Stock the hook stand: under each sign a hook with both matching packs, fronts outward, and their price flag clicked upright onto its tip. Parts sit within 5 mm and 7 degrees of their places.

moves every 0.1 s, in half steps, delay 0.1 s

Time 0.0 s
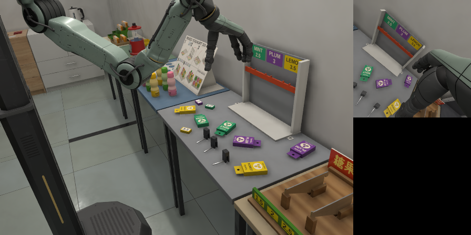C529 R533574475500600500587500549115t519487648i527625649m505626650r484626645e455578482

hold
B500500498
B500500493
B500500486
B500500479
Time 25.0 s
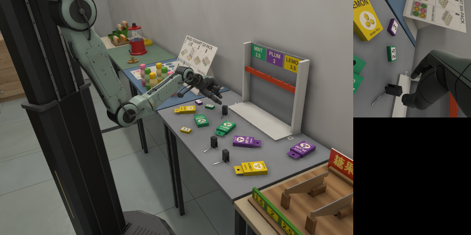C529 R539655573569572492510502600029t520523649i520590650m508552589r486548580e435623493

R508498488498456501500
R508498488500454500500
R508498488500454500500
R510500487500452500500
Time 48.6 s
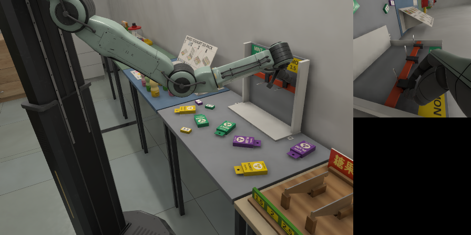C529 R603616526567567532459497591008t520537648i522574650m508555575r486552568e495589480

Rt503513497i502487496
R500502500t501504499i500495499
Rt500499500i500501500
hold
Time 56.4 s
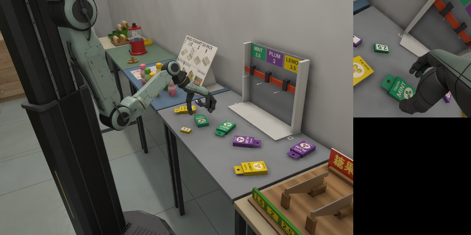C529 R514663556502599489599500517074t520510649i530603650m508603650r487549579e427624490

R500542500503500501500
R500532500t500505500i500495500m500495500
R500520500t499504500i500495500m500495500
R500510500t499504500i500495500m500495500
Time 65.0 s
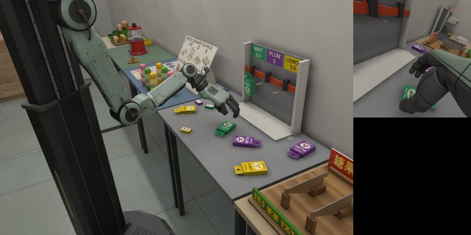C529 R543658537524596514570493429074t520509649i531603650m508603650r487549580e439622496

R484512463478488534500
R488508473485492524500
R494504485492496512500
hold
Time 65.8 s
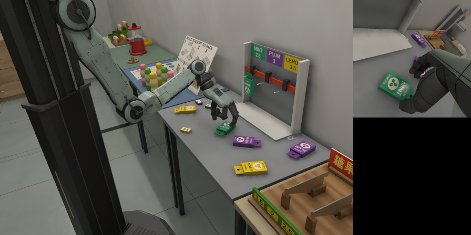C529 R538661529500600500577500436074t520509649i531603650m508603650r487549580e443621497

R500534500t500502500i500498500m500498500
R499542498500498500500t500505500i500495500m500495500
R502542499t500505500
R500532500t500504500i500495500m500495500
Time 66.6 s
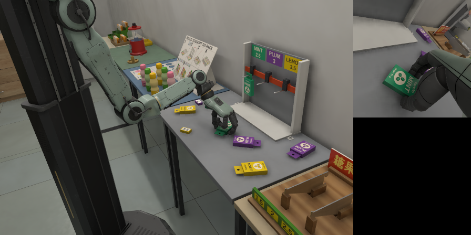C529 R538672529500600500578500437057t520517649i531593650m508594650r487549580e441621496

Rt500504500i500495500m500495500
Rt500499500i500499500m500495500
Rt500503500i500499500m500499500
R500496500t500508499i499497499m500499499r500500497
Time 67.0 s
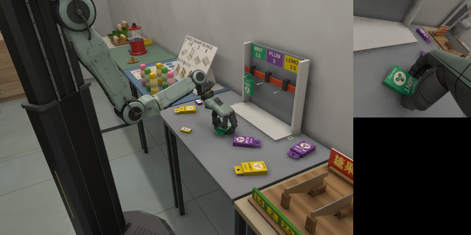C529 R538672529500600500578500437054t520517649i531590650m508589650r487549580e441621496

R500478500t500513498i499495499m500498498r500500496
R501460502498498496500t500511499m500496499
R505456511489490485500t501511499i500494499m500494499r500500497
R507462521480482474500t501510499r500500497
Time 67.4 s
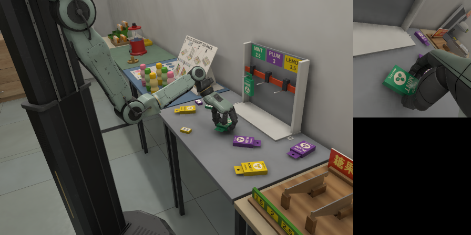C529 R539665529505600496579494440051t519520649i531590650m508590650r487549575e440621496

R508468529475474463500r500500497
R510472533471470458500r500501497
R512474532469468455500r500501497
R511478530469466455500
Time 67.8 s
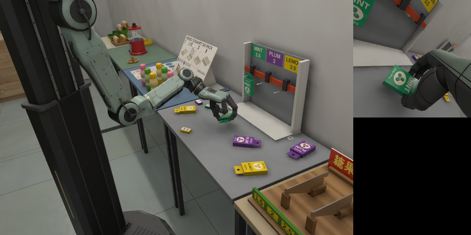C529 R543658535537591479583458463051t520520649i531590650m509590650r487550571e433623495

R511478530469466455500r500501497
R513478529470466456500
R512480527469466459500
R510480526470466461500r500501499
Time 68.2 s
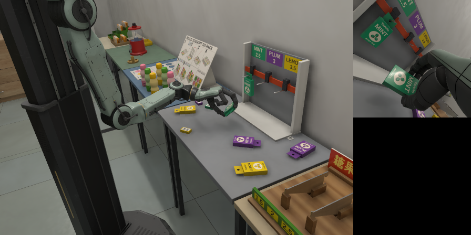C529 R547652542569567473569428497051t519520649i531590650m509590650r487551568e428624491

R511480524473468464500
R512482521475470467500
R511482519475472469500
R508484518477474473500
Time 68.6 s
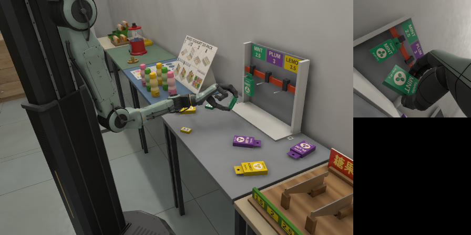C529 R550646547588542480547416528051t520520649i531590650m509590650r487551568e426625488

R509482516477476477500
R509482516477478477500
R509480516478478479500
R510480517479478481500
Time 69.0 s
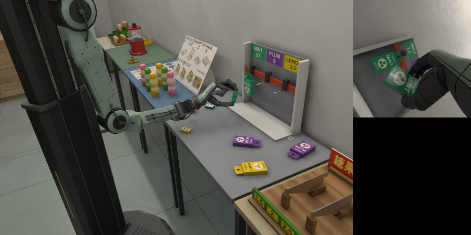C529 R552641552597524490526417549051t520520649i531590650m509590650r487551568e426625486

R509480516479480481500
R507482516477482482500
R507482516476482485500
R508484518476482485500
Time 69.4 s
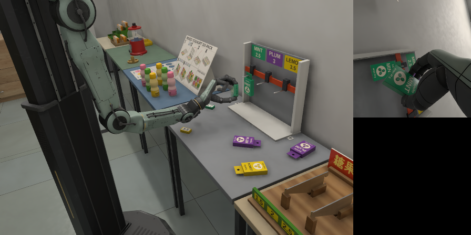C529 R554637556599510501507425566051t520520649i531590650m509590650r487551568e428625486

R506488519476484485500
R506492519474484485500
R506492519472484486500
R506496519471484489500
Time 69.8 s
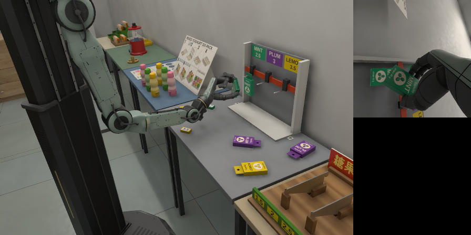C529 R556635560599502511493438578051t520520649i531590650m509590650r487551568e430624486

R505502517471484489500
R505506517470484487500
R506510519468484488500
R509512520467486489500
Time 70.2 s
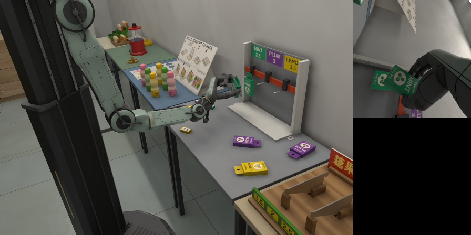C529 R557635564597496522478459588051t520520649i531590650m509590650r487551568e433624487

R509512520465486491500
R511512519465484491500t502511499m499495499
R513510520465486491500
R515508515468488492500
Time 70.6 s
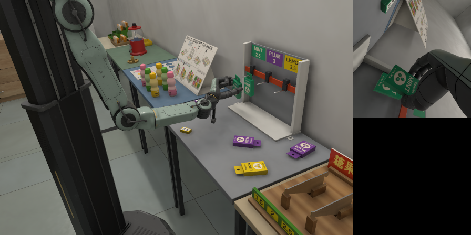C529 R560638570594497535465488593051t521520649i531590650m508590650r487551568e439623488

R514502511476492495500
R510500507486496498500
hold
hold
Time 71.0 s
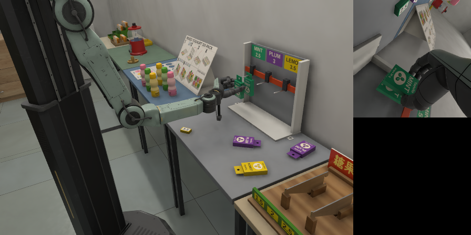C529 R562638572592498539461501592051t521520649i531590650m508589650r487551568e442622489

hold
R508498503
R516498506500498500500
R518498507t500511499
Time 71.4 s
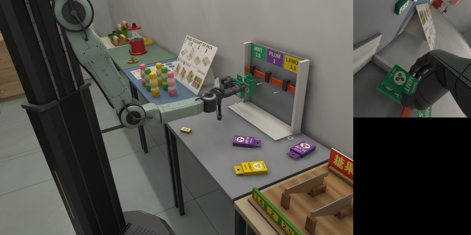C529 R563638572592498539461501592051t521520649i531590650m508589650r487551568e443621490

R518500507
R519498509
R519500509
R517500508
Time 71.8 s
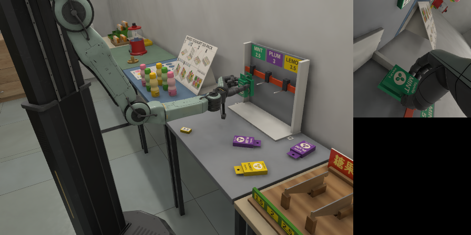C529 R567638574592498540460501592051t520519649i531590650m508589650r487551568e448620491

R513504505
hold
hold
hold
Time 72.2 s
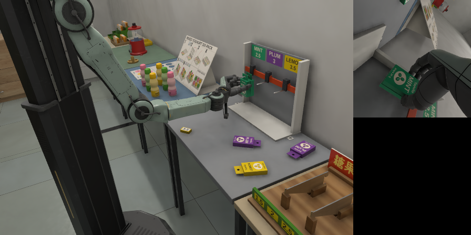C529 R570639575592498540460501592051t520519649i531590650m508589650r487551568e451619493

Rt500505500i500497500m500498500
R500502500t501500500i500499500m500499500
Rt500499500i500501500m500501500
hold
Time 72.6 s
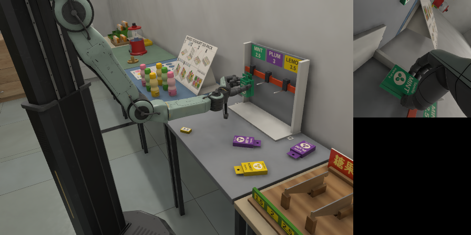C529 R570639575592499540460501592053t521518649i531590650m508590650r487551568e451619493

Rt499500500i500501500m500501500
Rt500499500i500501500m500502500
Rt500495500i500506500m500505500r500500501
Rt499495500i500506500m500506500r500498505
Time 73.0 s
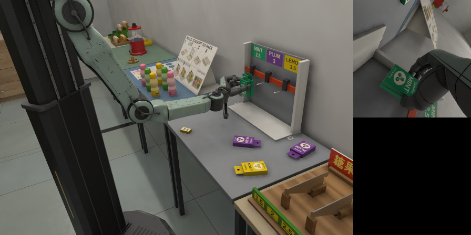C529 R570639575592498540460501592058t521516649i531593650m508593650r487551568e451619493

Rt499498500m500505500r500499506
R497500499t499501500m500502500r500499506
R482500493t500498500i500504500m500504500r500499506
R466500482499500503500t500495500i500506500m500506500r500499505
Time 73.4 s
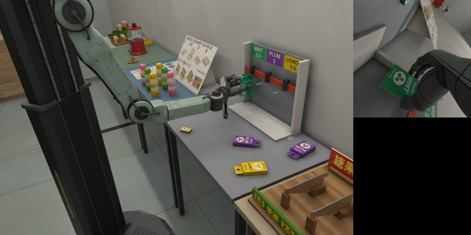C529 R568639574592499540460501592065t520514649i531598650m508598650r487549576e449619492

R460502469501502506500r500499504
R465506456501504513500
R479514442501506526500
R492518432500508535500
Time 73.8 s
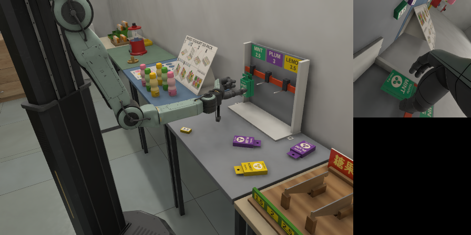C529 R561641565592510537463496593075t520509649i531603650m508603650r487548579e440623487

R499520428500510539500
R503520429499512542500
R505518428500514544500
R507520427499516547500
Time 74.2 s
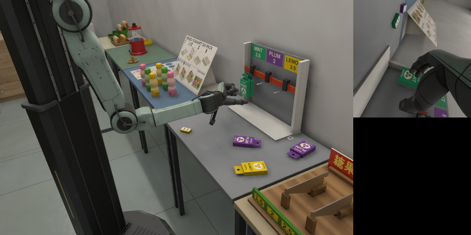C529 R560646548588538530474486595075t520509649i531603650m508603650r487548580e437623483

R508522424495516548500
R510520419495518553500
R509520417496522554500
R510520419494524555500
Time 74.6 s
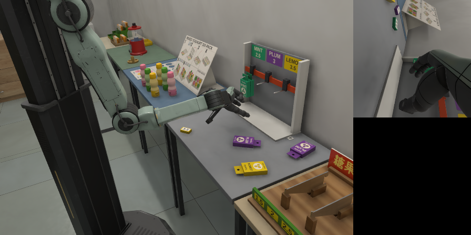C529 R561653530570570517494482598075t520509649i531603650m508603650r487548580e442622481

R510518419492522556500
R508516420492524556500
R508516424491524554500
R507516431493522549500
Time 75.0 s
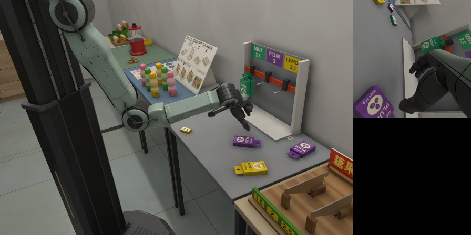C529 R561658512537593504518489598075t520509649i531603650m508603650r487548580e454618479

R506512440494518542500
R504508455495514533500
R503506468495510524500
R500502485497506512500
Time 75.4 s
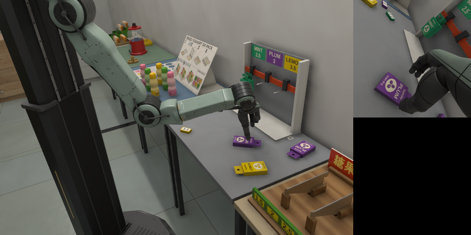C529 R561660501513599498530498595075t520509649i531603650m508603650r487548580e463615477

hold
hold
hold
R503518501
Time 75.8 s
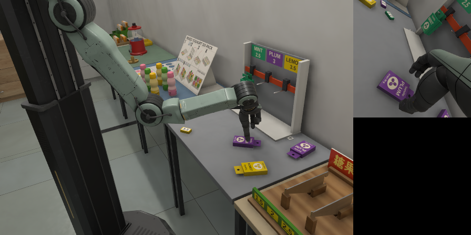C529 R561660500510599497532500595075t520509649i531603650m508603650r487548580e465613476

R503536501i500498500m500498500
R500542500t500504499i500494500m500495500
R500542500
R500534500t500504500i500495500m500495500
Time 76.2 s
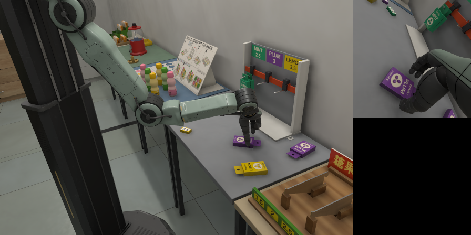C529 R561669500510599497531500595068t520512648i531598650m508599650r487548580e465614476

R500520500t500505500i500495500m500495500
R500508500i500495500m500495500
Rt499504500i500495500m500495500
Rt499504500i500495500m500495500
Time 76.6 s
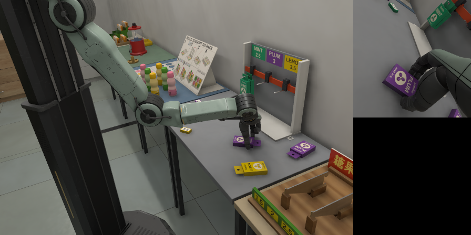C529 R561672500510599497531500595057t520517649i531592650m508593650r487548580e465614476

R500500500t500504500i500495500m500495500
Rt500499500i500499500m500495500
Rt500502500m500499500
R500496500t500506499i499498499m500499499r500500499
R500478500t501511499i499496500m500497499r500500496
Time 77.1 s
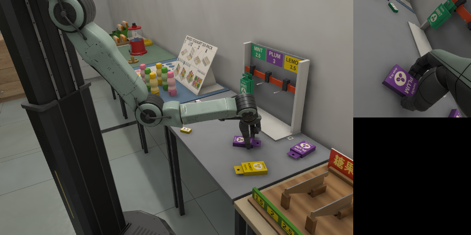C529 R561672500510599497531500595054t519517649i531590650m508590650r487548580e465614476

R501460502500498496500t501511499i499495500
R502454514503492481500t501511499i500494499m500494499r500500496
R502460530506484464500i500493499r500500497
R503468540507478451500r500500497
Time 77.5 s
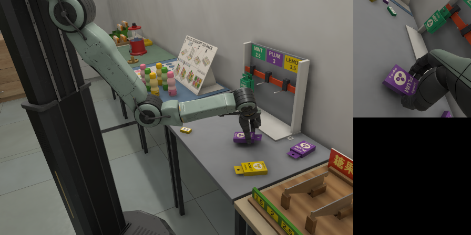C529 R562664502520598499527495596051t520519648i531589650m508590650r487549575e460616477

R503472547508476444500t500511499r500501497
R504474549509476441500
R504476549508478439500r500501497
R504478549509480441500
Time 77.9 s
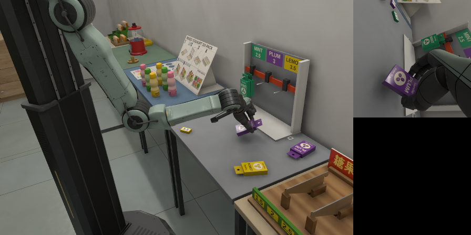C529 R565657513558580511505483598051t519519649i531589650m508589650r487549571e447621478

R504480549508480444500r500501497
R505480546504482446500
R504480544504484450500
R505480546505484452500t501511499r500501499
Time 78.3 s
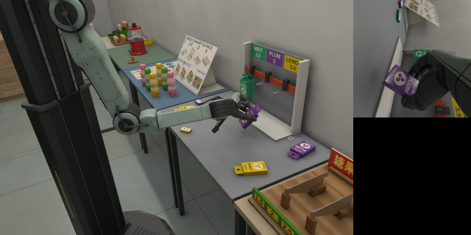C529 R567650525584549524483482597051t519519649i531589650m508589650r487551568e441623479

R509480544503486453500
R509478544501488453500
R510476548501488453500
R516476550501490453500
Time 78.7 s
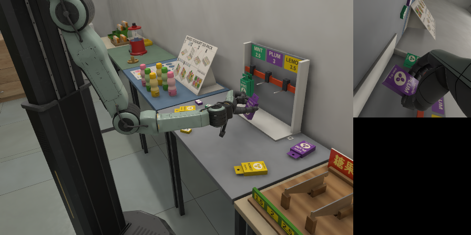C529 R569644535593517534468489594051t519519649i531589650m508589650r487551567e443622481

R516478546501492458500
R516482537501492467500
R511488524500494480500
R504492509500498491500
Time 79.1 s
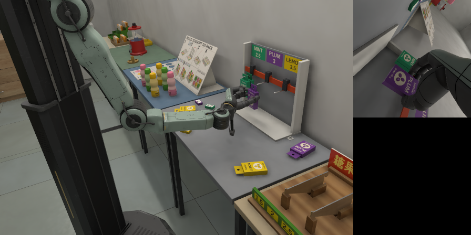C529 R572639544592492539461498592051t519519649i531589650m508589650r487551567e449620483

hold
R500500500
hold
hold
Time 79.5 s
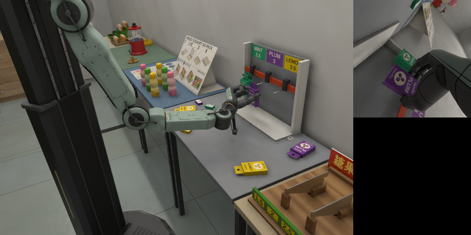C529 R573638545591488539460499592051t519519649i531589650m508589650r487551567e450620483

hold
R508498503500500504500
R516496506499498507500
R518498507
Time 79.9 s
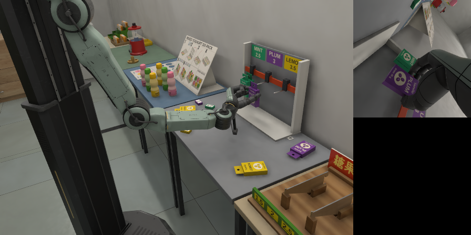C529 R574638546591490540460499592051t519519649i531589650m508589650r487551567e452619484

R518500507
R522500510
R527500512
R532500514
